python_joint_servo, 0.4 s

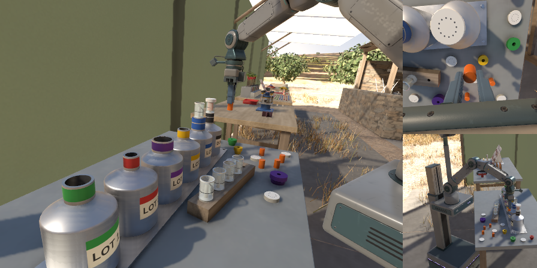R joints -6 41 -6 73 4 66 -36, 674 29 238, 1 -1 -100, 58 -81 1, 21. Torso joints 518. Base. Camera 16 622 338, 79 -55 -27, -56 -83 6
arm.servo_j([-0.110, 0.719, -0.103, 1.276, 0.068, 1.144, -0.620])
arm.gripper.move(0.021)
torso.move(0.518)
base.move(0.000, 0.000, 0.000)

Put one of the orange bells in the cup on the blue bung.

arm.servo_j([-0.257, 0.678, -0.088, 1.199, 0.053, 1.262, -0.452])
arm.gripper.move(0.018)
